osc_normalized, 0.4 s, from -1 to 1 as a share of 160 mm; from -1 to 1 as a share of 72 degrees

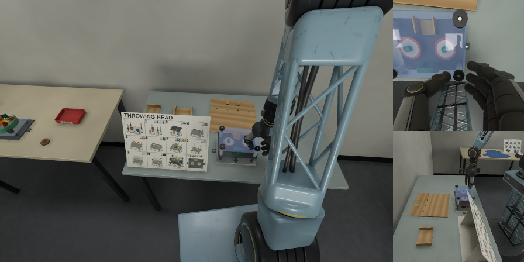R 463 -158 974, 0 0 -100, -23 -97 0, 34, tips 0 -29 176, 30 27 178, 0 27 178, -30 27 178. Base. Camera 15 194 1714, 61 -8 -79, -12 -99 0

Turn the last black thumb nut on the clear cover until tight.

[-0.063, 0.019, -0.021, 0.000, 0.000, 0.000, 0.82, 0.000, 0.078, 0.000, 0.000, -0.060, -0.001, 0.000, -0.057, 0.000, 0.000, -0.060, -0.001, 0.000, 0.000, 0.000]
